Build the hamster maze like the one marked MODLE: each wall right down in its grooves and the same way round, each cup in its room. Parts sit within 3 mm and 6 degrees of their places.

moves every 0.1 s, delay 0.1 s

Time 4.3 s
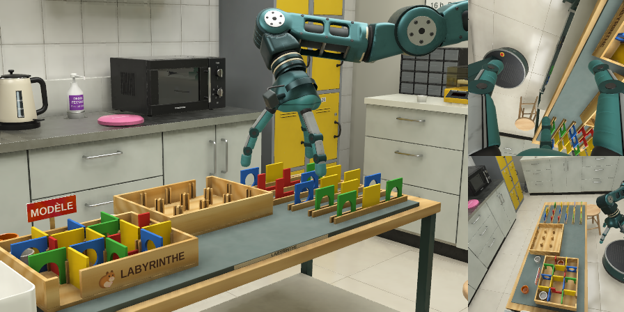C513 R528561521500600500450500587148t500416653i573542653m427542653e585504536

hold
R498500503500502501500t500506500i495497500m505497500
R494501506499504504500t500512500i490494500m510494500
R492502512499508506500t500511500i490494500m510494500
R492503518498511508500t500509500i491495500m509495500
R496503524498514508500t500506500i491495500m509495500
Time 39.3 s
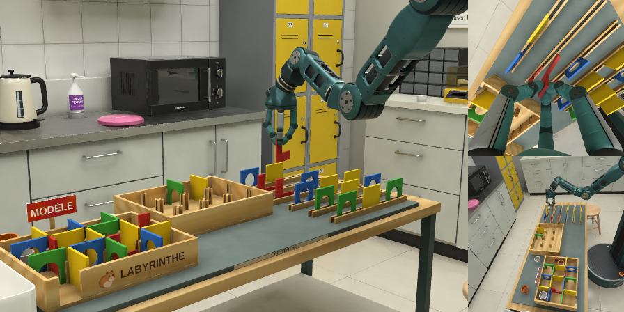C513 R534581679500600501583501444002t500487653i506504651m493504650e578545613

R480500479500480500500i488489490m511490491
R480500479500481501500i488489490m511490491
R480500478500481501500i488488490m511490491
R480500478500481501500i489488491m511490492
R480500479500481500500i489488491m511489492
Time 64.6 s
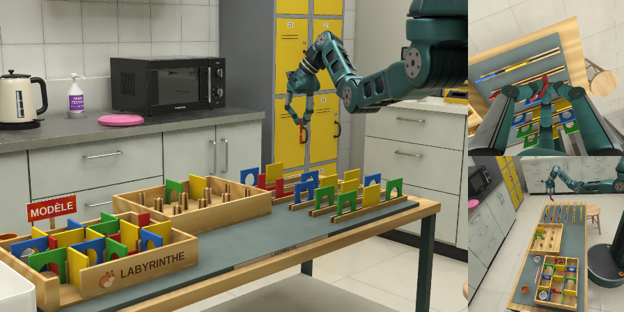C513 R556571710502599517599500485002t500487653i506503651m494503652e585544641

R503499503
hold
hold
hold
B498500504
B496500511
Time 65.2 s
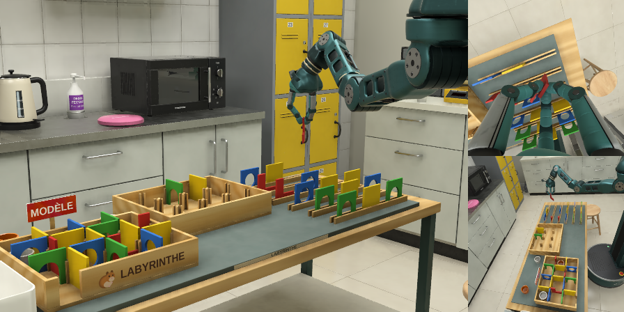C513 R557570711502598517599500485002t500487653i506503651m494503652e586544641

B492500518
B489500525
R499499498 B486500531
B483500537
B480499544
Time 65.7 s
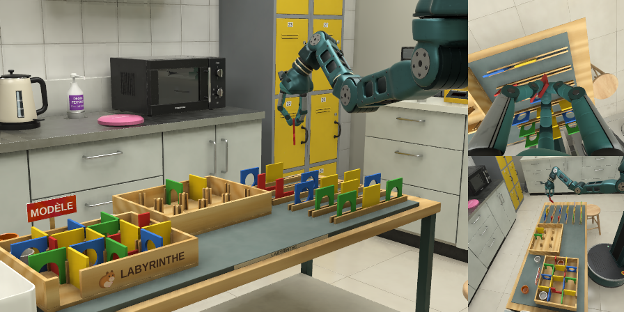C513 R547571702501598518600500493002t500487653i506503651m494503652e582544635

B478499550
B476499555
B474499560
R500500500 B472499567
B471498571
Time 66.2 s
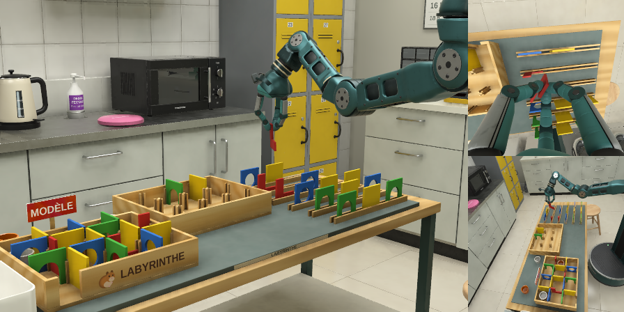C513 R528571678497598517599500514002t500487653i506503651m494503652e576544619

R500499499 B469498575
B468498577
B467498579
B466498582
R500500500 B466497583
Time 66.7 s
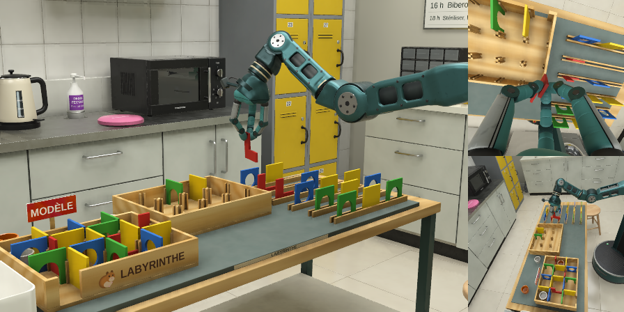C513 R510570638493598516591500542002t500487653i506503651m494503652e573544596

B466497584
B467497582
B468497579
B468497577
R500500501 B469498573
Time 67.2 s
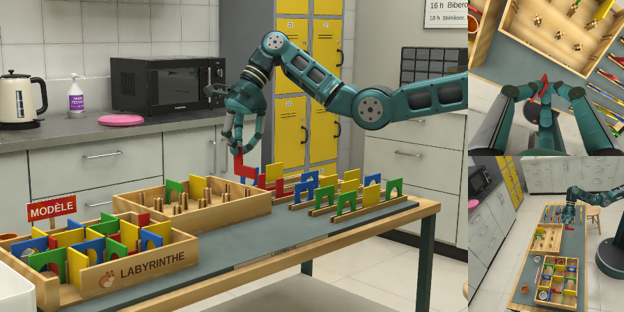C513 R505570591488598513573500568002t500487653i506503651m494503652e578544571

B471498570
B473498567
B475498562
B477498555
B479499549
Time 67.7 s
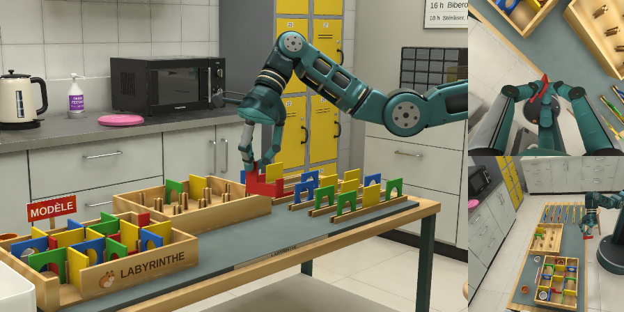C513 R513570549485598509551500586002t500487653i506503651m494503652e590544549

R500500501 B481499543
R500500502 B484499537
B488499531
B491499524
R499501500500500499500 B494499518
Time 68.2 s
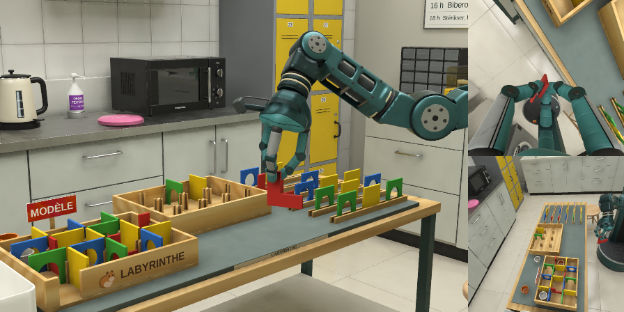C513 R522570531483598507539500592002t500487653i506503651m494503652e596544542

R499501501 B497499510
B501499504
B506499499
B513499496
B520499494
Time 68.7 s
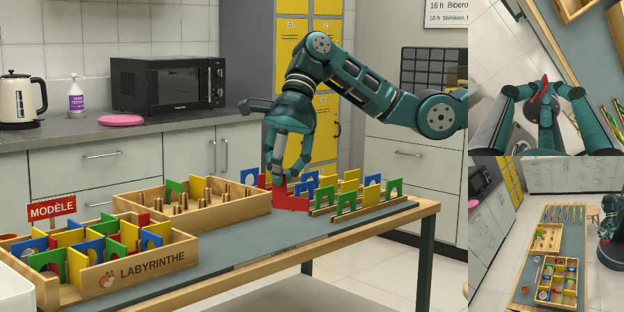C513 R522570529484599506537500593002t500487653i506503651m494503652e596543541

B527499494
B533500493
B539500490
B545500485
B551499480
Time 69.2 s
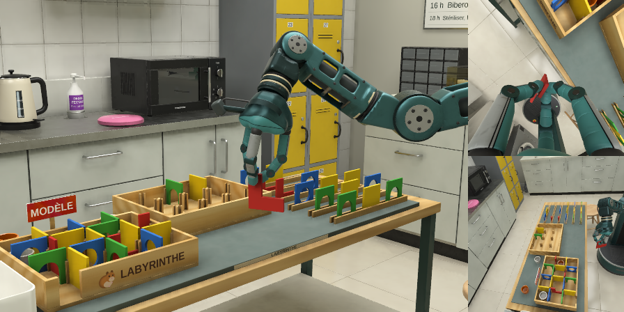C513 R508570527484599507543500591002t500487653i506503651m494503652e581543535

B555499477
B559499476
R499500500 B563500474
B567499471
B569499467
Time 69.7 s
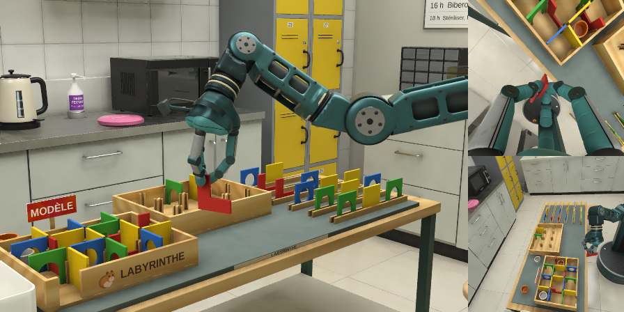C513 R482570526485599509551500586002t500487653i506503651m494503652e554543526

R499501501 B571499466
B573499465
B574498463
B573498462
B572498463
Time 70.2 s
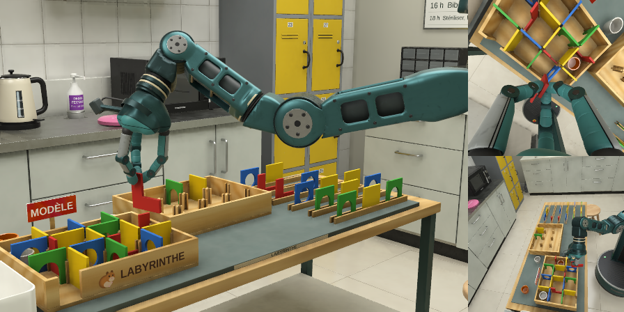C513 R453570529487599510561500579002t500487653i506503651m494503652e528543521

B571498464
B570498465
B567498466
B564498468
B561499470
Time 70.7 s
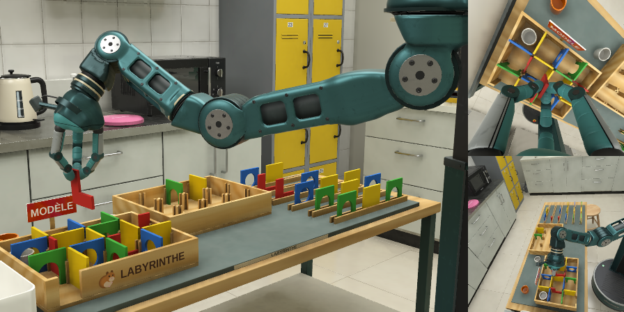C513 R422571537488599512571500570002t500487653i506503651m494503652e496543519

B556499472
B551499473
B546499476
B541499480
B534499482
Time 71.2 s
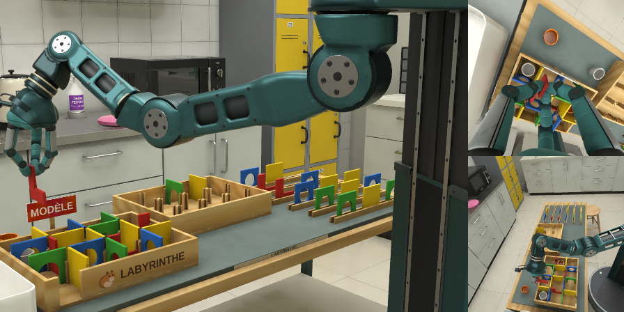C513 R399571545490599513578500562002t500487653i506503651m494503652e471543520

R501499499 B528500486
R501499499 B521500491
B515500493
B508500494
B503500494
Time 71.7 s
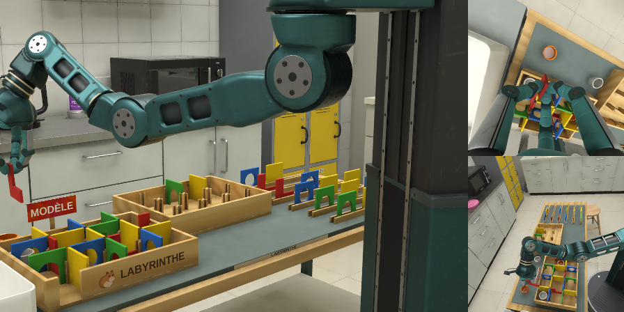C513 R388571550490599514581500559002t500487653i506503651m494503652e458543521

B500500488
B501500477
R501500501 B502500465
B503500454
B503500445
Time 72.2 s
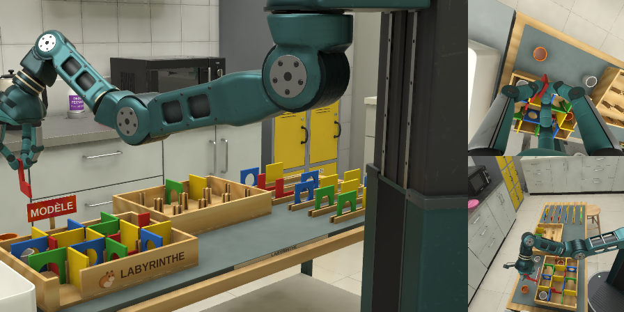C513 R393570559491599515584500554002t500487653i506503651m494503652e460543526

R501499501 B504500437
R502499501 B504500431
B504499426
B504499422
B505499421
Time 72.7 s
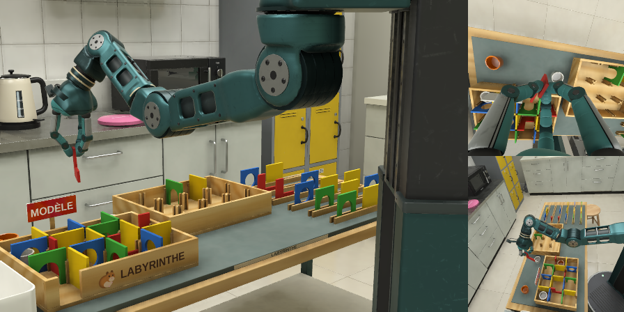C513 R417571598495599516596500529002t500487653i506503651m494503652e476543550

R500500500 B505499422
B505499425
B504499428
B504499434
B503499442
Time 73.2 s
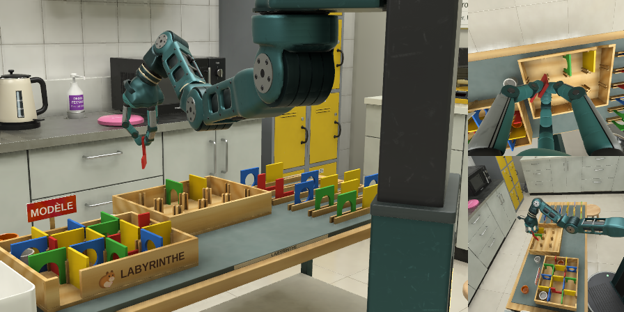C513 R449571628499599517600500504002t500487653i506503651m494503652e491543564

B503500451
B502500461
R498500499 B501500471
B501500483
R498499499
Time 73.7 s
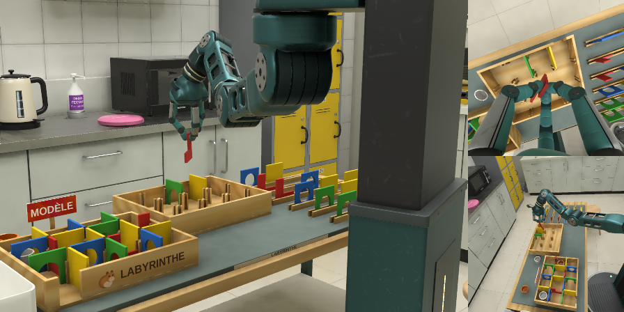C513 R474571642502599517599500487002t500487653i506503651m494503652e505543573

hold
hold
hold
hold
R499501498500503500500
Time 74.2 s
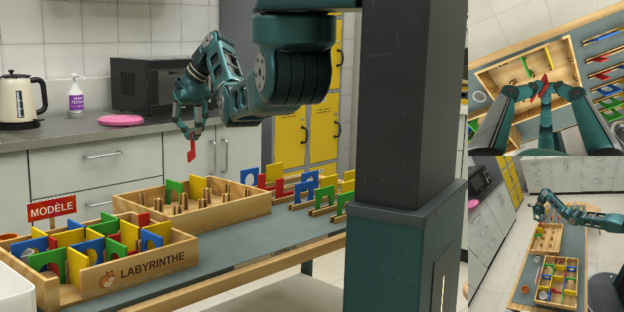C513 R475570643502599517599500486002t500487653i506503651m494503652e505543573

R496503495500507500500
R494505493500510501500
R493506491500513501500
R492507490500515500500
R491508489501516500500
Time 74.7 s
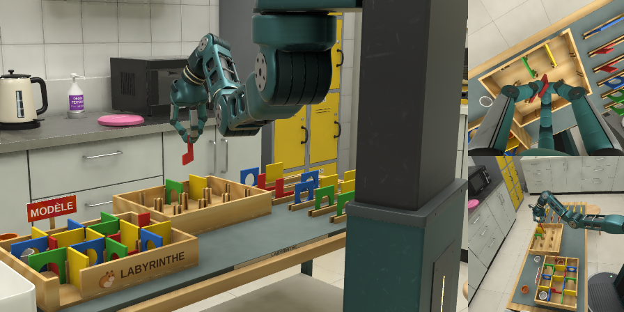C513 R473572640504599516596501472002t500487653i506503651m494503652e503549571

R492508489501517501500
R491508489500517501500
R491507490500516500500
R491508489501516500500
R492509490501515500500
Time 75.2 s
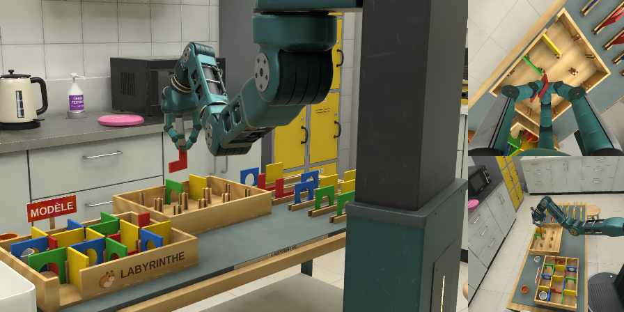C513 R469576634508599515583502444002t500487653i506503651m494503652e498558565

R494510491501514500500
R495513493500511500500
R496514495500507500500
R498509498500504500500
hold
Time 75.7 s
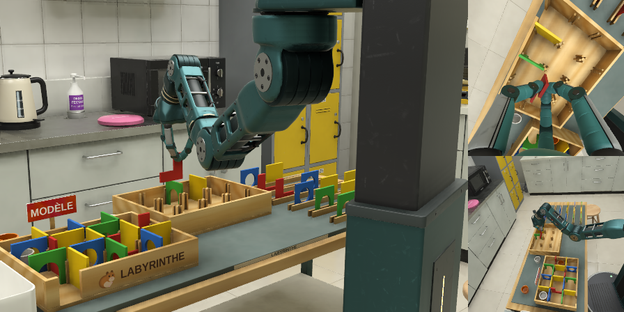C513 R466583630511598514568503427002t500487653i506503651m494503652e494564559

hold
R500500500
R500501500
R500506500501499501500
R501511499502499501500
R501515500
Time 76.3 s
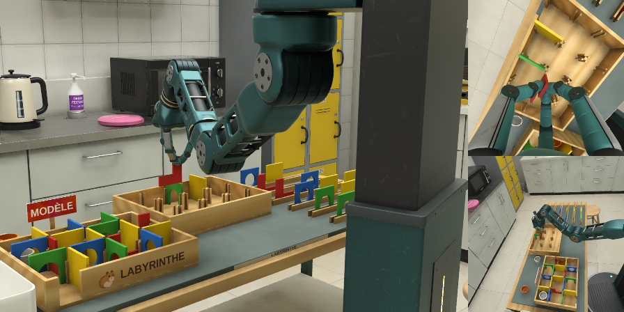C513 R466585630510598515568504427002t500487653i506503651m494503652e494565559

R500516500
R500518500
R500518500
R500519500
R500519500
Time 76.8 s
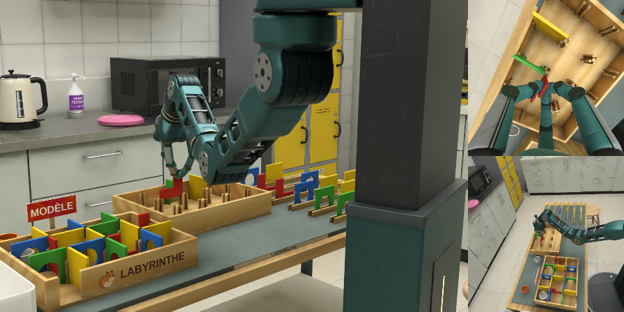C513 R466595630510598516568505427002t500487653i506503651m494503652e496571555

R500518500
R500516499
R500512500
R500509500
hold
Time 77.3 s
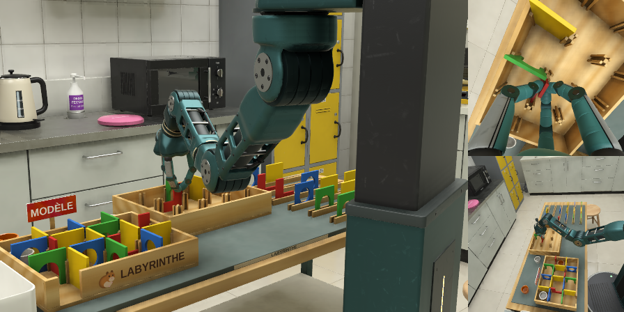C513 R466603630510598516568505427002t500487653i506503651m494503652e497574553

hold
R500500500
hold
Rt500514493i486492491m514492491
Rt500505498i495497497m505497497
R500501500t500499500i501500500m499500500
Rt500499500i501501500m499501500
R500501500t500499500i502501500m499501500
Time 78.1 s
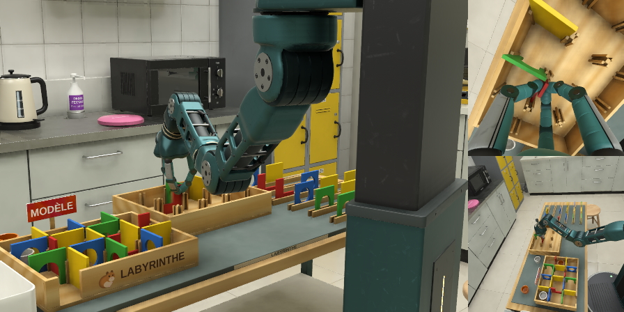C513 R466604630510598516568505427006t500484654i508504652m492504652e497574553

R500500500t500499499m498501499
R500498500t500495499i506504500m493504500
R500489500t500489498i512507500m486508500
R498479499t500490499i512507501
R493471494500498500500t500496500i509505501m492505501
R485469487499497500500
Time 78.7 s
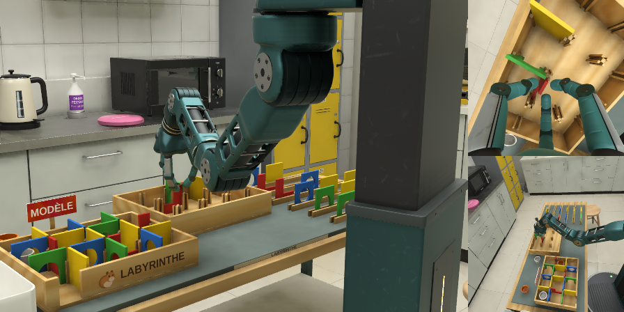C513 R465598630510598516568505427031t500473652i519511652m480511652e496572554

R474478478498495501500
R464490470498493501500
R460497466497492501500
R459499466497492501500
R460500466497492501500
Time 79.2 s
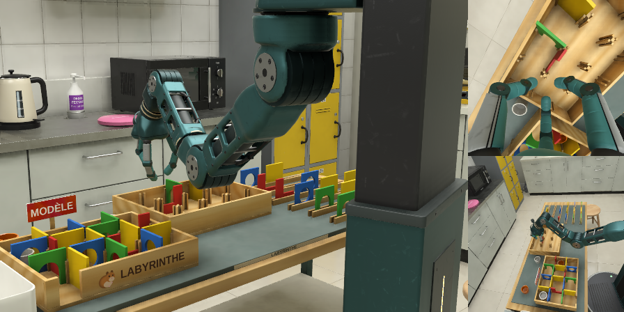C513 R451590617507599514575504434034t500475653i522513652m478512653e489571551

R460501466497492501500
R460501466497492501500
R460500466497492501500
R460500466497492501500
R460500466497492501500
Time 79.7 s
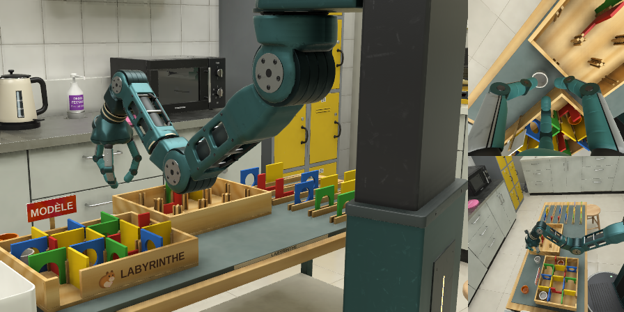C513 R429590599504599510584502446034t500475653i522513652m478512653e478571543

R460500466498492501500
R460500467498492501500
R460500467497492501500
R460499466497492501500
R460499466497492501500
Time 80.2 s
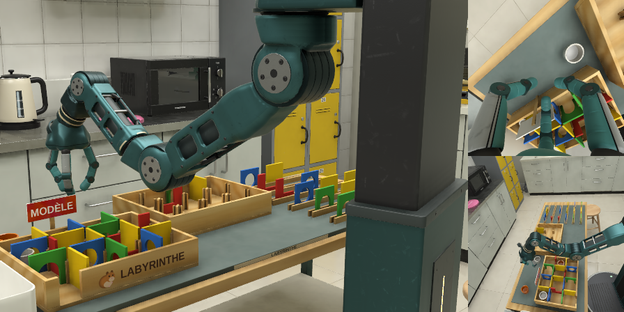C513 R408590580502600506591501459034t500475653i522513652m478512653e468567536

R460501467497492501500
R462507468497492501500
R466515471498493501500
R477526481499495501500
R490535491
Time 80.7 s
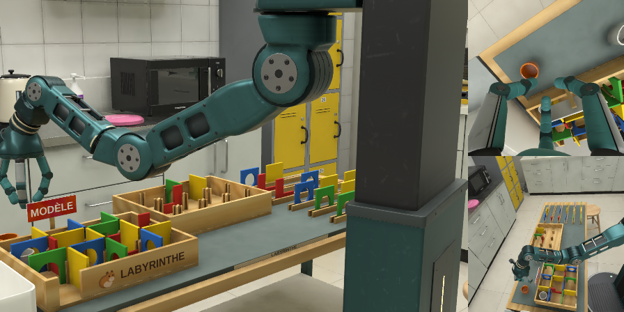C513 R386594562500600501596500473034t500475653i522513652m478512653e457560528

R498533498
R500524500
R500513501
R500505500500500500500
hold
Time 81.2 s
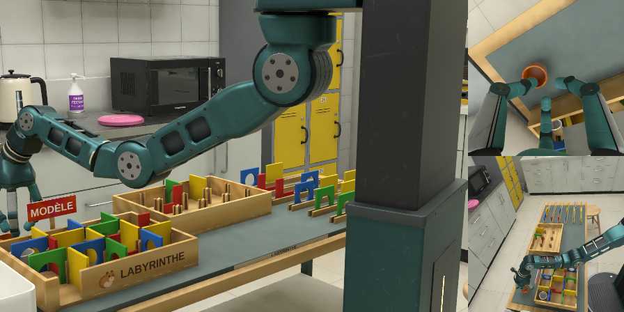C513 R384607560500600500597500474034t500475653i522513652m478512653e459563526

hold
hold
hold
R500505501t500506500i496498500m504497500
R500510502499500500500
R501513502t500506500i496498500m505497500
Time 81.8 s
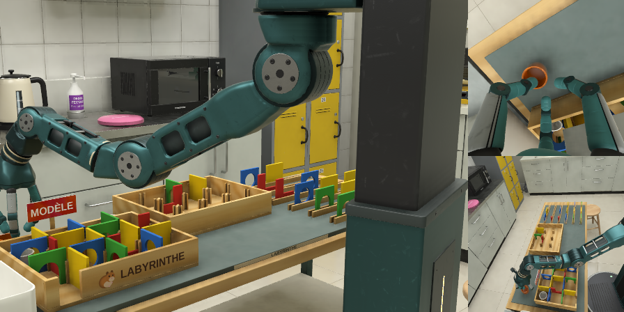C513 R384608561500600500597500474032t500476653i521512652m479512653e459563526

R500511501t500506500i496497500m505497500
R500509500t500505500i496497500m505497500
R500506499t500506500i496497500m505497500
Rt500506500i495497500m505497500
Rt500506500i495497500m505497500
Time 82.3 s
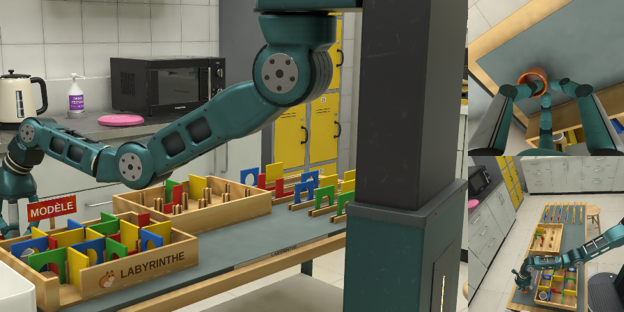C513 R384613561500600499597500474013t500487653i514508653m487507653e460564526

Rt500506500i495497500m505497500
Rt500506500i495497500m505497500
Rt500501499i497498500m501500499
Rt500508495i492495495m509495494
Rt500514491i485491489m517490488
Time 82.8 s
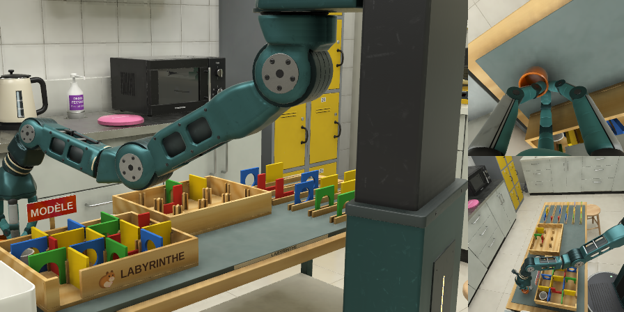C513 R384613561500600499597500474005t500490654i510506654m490506654e460564526

Rt500518489i480489485m521488485
Ri482490487m520488486
Rt500517490i483490488m519489487
hold
R500498500
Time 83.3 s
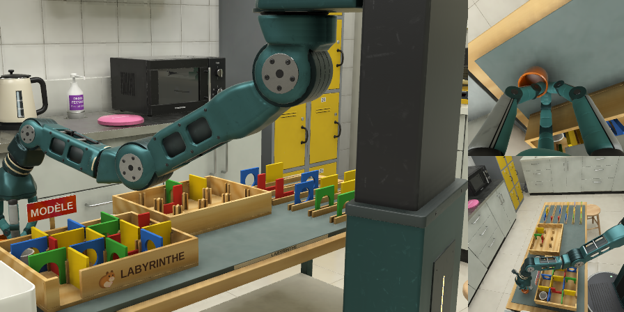C513 R385613561500600499597500474000t500492652i507504651m493504652e460564526

R500490500
R500480500
R500467501
R502459502i484490489m518488487
R513461508500499500500i484490489m518488487
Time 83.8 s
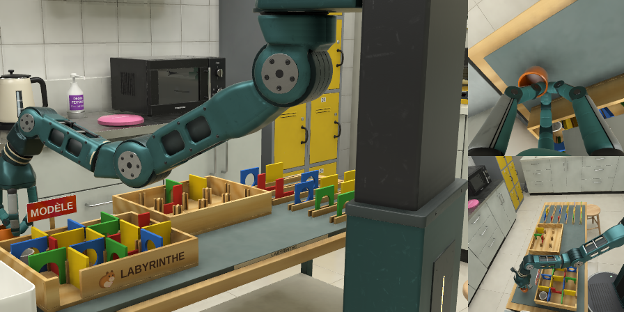C513 R384603561500600500597500474000t500491652i507504651m493504652e458561527

R526468516500498501500i484490489m518488487
R537482523500497501500i484490489m518488488
R543494526500496501500i484490489m517488488
R545500527500496500500i485490489m517488488
R545500527500497501500i485490489m517487487
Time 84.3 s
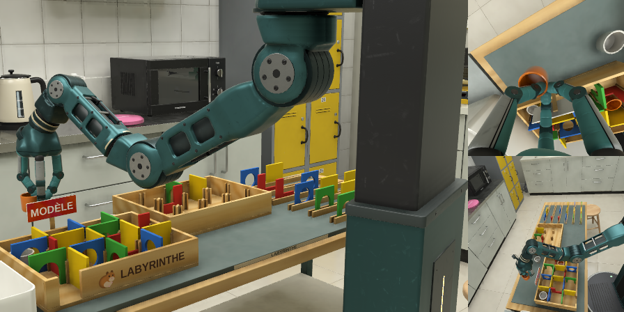C513 R401592571498600500598502479000t500491652i507504651m493504652e468568535

R545500527500497501500i485489489m517487487
R546501527500496501500i485489489m517487487
R545500528500496501500t500518490i485489489m517487487
R545500528500496500500i485489489m517487487
R545500527500496500500i485489489m517487488
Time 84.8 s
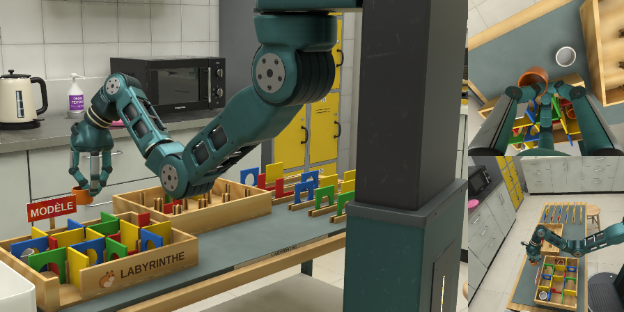C513 R423592585495600500599505485000t500492653i507504651m493504652e480573542

R545500527500497501500i485489489m517487487
R545500527500497501500i485489489m517486487
R544500527500496501500i485489489m516486487
R540503524500496501500i485489489m516486487
R535506521500497501500i485489489m516486487
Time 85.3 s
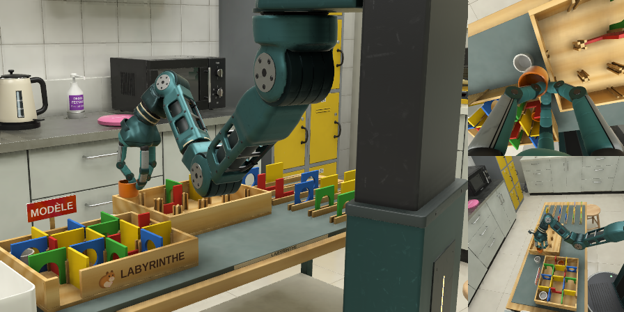C513 R449592601493600500599507493000t500491653i507504651m493504652e496574552

R526510515i486489489m516486487
R516512510500499500500i486489489m516486487
R507509505i486488489m516486487
R502503501i486488489m516486487
Ri486488489m516485487
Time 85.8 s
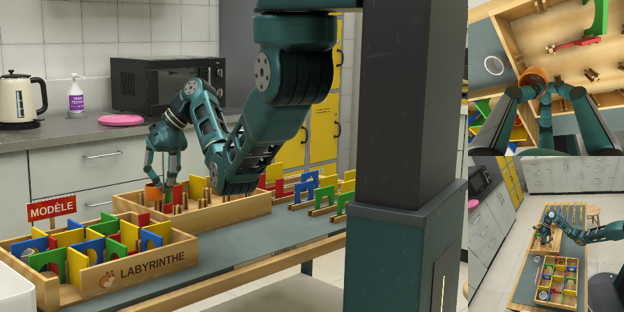C513 R459597607492600500600508495000t500491653i507504651m493504652e501575554

Ri486488489m515485487
R500501500t499518489i486488490m515485488
R499506499499500500500i486488490m515485488
R498512498498500499500i486488490m515485488
R499518498i486488490m515485488
R500521499i487488490m515485488
